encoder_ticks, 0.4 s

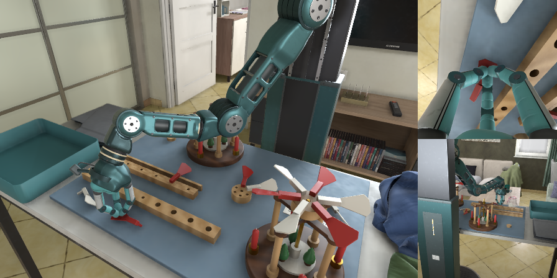R joints 36 31 75 18 -70 152, 531 -286 36, 1 0 -100, -99 15 -1, 0, tips 0 -7 153, 7 4 153, -6 4 153. Torso joints 647. Base. Camera 857 177 566, -74 -43 -52, -51 86 1
2456,2403,2898,2255,1255,3780,0,0,-7,153,7,4,153,-6,4,153,647,0,0,2048

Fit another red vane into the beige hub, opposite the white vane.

2446,2455,2868,2247,1182,3801,6,0,-13,152,11,6,152,-11,7,152,647,0,0,2048
